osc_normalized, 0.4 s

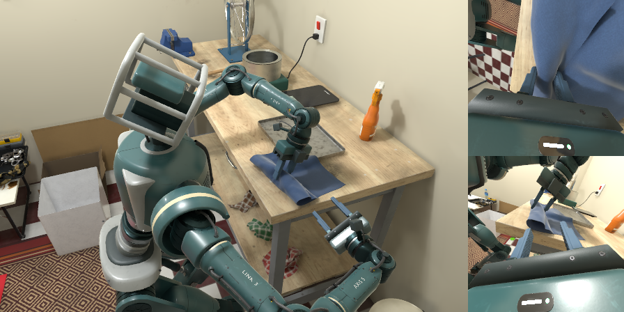R 434 -212 927, -8 100 1, 87 7 49, 55. L 392 -20 910, -34 -4 -94, 93 12 -34, 34. Base. Camera -39 -773 1647, 27 75 -61, 94 -34 -1

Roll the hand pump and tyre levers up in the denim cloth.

[0.000, 0.000, 0.000, 0.000, 0.000, 0.000, 0.02, -0.035, -0.028, 0.017, -0.037, 0.265, -0.022, 0.48, 0.000, 0.000, 0.000]
